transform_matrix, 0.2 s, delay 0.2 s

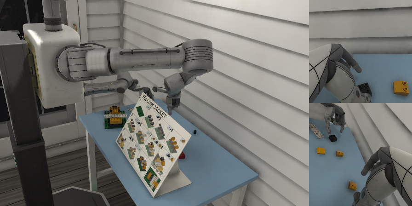R 563 -130 904, 0 0 -100, 70 71 0, 26, tips 15 22 122, 17 80 124, 7 47 80, -11 43 72. L 611 162 803, 18 -47 -86, -94 -35 0, 33, tips 13 -17 134, 16 -85 135, 7 -47 80, -11 -44 71. Base. Camera -170 -1097 1572, 49 74 -46, 85 -52 6
right matrix: -0.710 0.704 0.000 0.563 0.704 0.710 -0.003 -0.130 -0.002 -0.002 -1.000 0.904; gripper: 0.026; thumb: 0.015 0.022 0.122; index: 0.017 0.080 0.124; middle: 0.007 0.047 0.080; ring: -0.011 0.043 0.072
left matrix: 0.298 -0.938 0.177 0.611 -0.811 -0.346 -0.471 0.162 0.503 -0.003 -0.864 0.803; gripper: 0.033; thumb: 0.013 -0.017 0.134; index: 0.016 -0.085 0.135; middle: 0.007 -0.047 0.080; ring: -0.011 -0.044 0.071
base: 0.000 0.000 0.000

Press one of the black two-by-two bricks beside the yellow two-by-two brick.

right matrix: -0.710 0.704 0.000 0.564 0.704 0.710 -0.003 -0.130 -0.002 -0.002 -1.000 0.904; gripper: 0.025
left matrix: 0.310 -0.934 0.180 0.610 -0.807 -0.358 -0.469 0.160 0.502 0.000 -0.865 0.767; gripper: 0.024; thumb: 0.014 -0.023 0.134; index: 0.016 -0.076 0.135
